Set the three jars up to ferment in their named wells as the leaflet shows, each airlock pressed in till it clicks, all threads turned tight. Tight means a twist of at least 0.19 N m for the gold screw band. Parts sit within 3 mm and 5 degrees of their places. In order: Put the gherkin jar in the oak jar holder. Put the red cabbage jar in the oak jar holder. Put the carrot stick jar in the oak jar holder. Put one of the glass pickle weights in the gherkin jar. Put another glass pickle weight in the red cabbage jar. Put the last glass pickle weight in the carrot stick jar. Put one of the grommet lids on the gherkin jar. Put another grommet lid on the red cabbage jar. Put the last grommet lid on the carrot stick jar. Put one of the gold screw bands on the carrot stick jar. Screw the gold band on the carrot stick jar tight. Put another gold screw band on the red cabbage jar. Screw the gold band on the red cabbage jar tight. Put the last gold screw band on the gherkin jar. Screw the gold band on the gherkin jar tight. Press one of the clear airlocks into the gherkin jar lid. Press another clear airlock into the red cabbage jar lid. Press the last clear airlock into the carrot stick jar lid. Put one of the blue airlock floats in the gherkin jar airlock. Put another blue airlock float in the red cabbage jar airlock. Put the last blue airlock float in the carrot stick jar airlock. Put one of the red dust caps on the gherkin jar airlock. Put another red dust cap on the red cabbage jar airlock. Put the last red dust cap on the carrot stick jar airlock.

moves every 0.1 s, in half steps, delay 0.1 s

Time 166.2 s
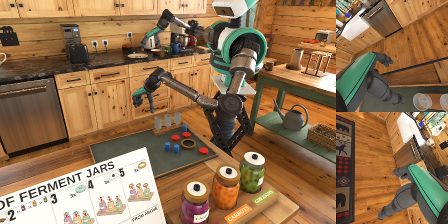C527 R476568605500600500400500503096t515488623i521606624m504606625r487607622l472604602e541547671 L473620494500600500578500437088t515505624i524402625m506401625r490460566l479461559e562599450

B489512555
B487514564
B485514571
B483515576
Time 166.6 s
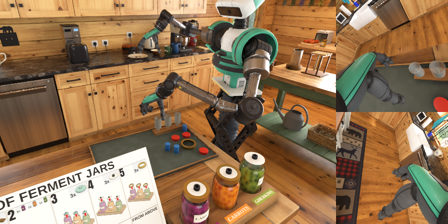C527 R474568582500600500401500488096t515488623i521606624m504606625r487607622l472604602e528547658 L488620473500600500586500449088t515505624i524402625m506401625r490460566l479461559e582600443

B484516576
B485516573
B486514567
B488512558
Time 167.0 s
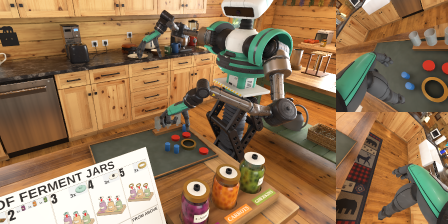C527 R478568552500600500406500467096t515488623i521606624m504606625r487607622l472604602e514547638 L515620448500600500595500469088t515505624i524402625m506401625r490460566l479461559e612600439

B491510546
B494507532
B497504517
hold
